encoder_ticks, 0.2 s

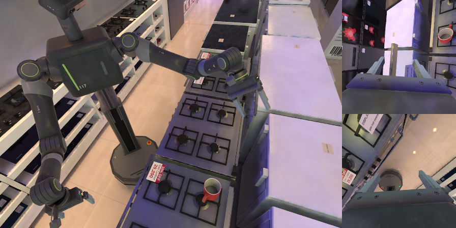R joints 48 11 68 13 -115 8, 641 -234 198, 0 0 -100, 0 -100 0, 110. L joints 51 52 75 -141 84 -57, 709 521 450, 71 14 -69, -53 -53 -66, 80. Torso joints 916. Camera 998 91 953, -63 22 -75, 42 90 -8
2594,2175,2824,2200,741,2140,110,2630,2635,2906,449,3002,1404,80,916

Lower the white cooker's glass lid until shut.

2593,2175,2826,2200,740,2140,110,2606,2640,2966,448,3030,1444,50,916
